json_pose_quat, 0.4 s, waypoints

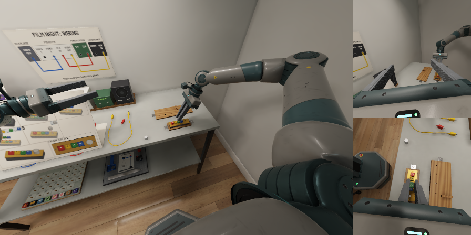R 578 -274 64, 8 46 -88, 98 -18 0, 15. L 680 101 298, 35 -93 -7, -93 -36 3, 128. Camera 130 -36 549, 65 -32 -69, -44 -90 0
{"right": {"position": [0.578, -0.274, 0.064], "rotation": [0.155, -0.745, -0.623, -0.183], "gripper": 0.015}, "left": {"position": [0.680, 0.101, 0.298], "rotation": [0.396, 0.609, -0.406, 0.554], "gripper": 0.128}}

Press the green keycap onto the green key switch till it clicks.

{"right": {"position": [0.578, -0.267, 0.054], "rotation": [0.157, -0.743, -0.624, -0.185], "gripper": 0.000}, "left": {"position": [0.680, 0.100, 0.299]}}
